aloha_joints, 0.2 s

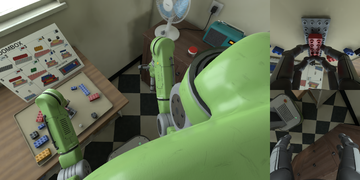R joints 27 -40 75 84 109 162 108, 359 -331 917, 3 1 -100, 89 -45 2, 126, tips 18 -74 147, 18 74 147, -18 74 147, -18 -74 147. L joints -9 -6 21 101 126 116 85, 523 197 848, 38 21 -90, -49 87 0, 25, tips 18 20 145, 18 -21 146, -18 -5 146, -18 4 146. Torso joints 711. Base. Camera 86 -35 1538, 39 -25 -89, -54 -84 0
[-0.151, -0.101, 0.360, 1.759, 2.195, 2.030, 1.487, 0.20, 0.018, 0.020, 0.145, 0.018, -0.021, 0.146, -0.018, -0.005, 0.146, -0.018, 0.004, 0.146, 0.469, -0.700, 1.311, 1.468, 1.903, 2.834, 1.880, 1.00, 0.018, -0.074, 0.147, 0.018, 0.074, 0.147, -0.018, 0.074, 0.147, -0.018, -0.074, 0.147, 0.711, 0.000, 0.000, 0.000]

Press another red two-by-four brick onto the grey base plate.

[-0.150, -0.102, 0.353, 1.757, 2.204, 2.015, 1.496, 0.08, 0.019, -0.005, 0.134, 0.019, 0.015, 0.127, -0.018, 0.030, 0.121, -0.018, -0.031, 0.120, 0.469, -0.700, 1.311, 1.468, 1.903, 2.834, 1.881, 1.00, 0.018, -0.074, 0.147, 0.018, 0.074, 0.147, -0.018, 0.074, 0.147, -0.018, -0.074, 0.147, 0.711, 0.000, 0.000, 0.000]
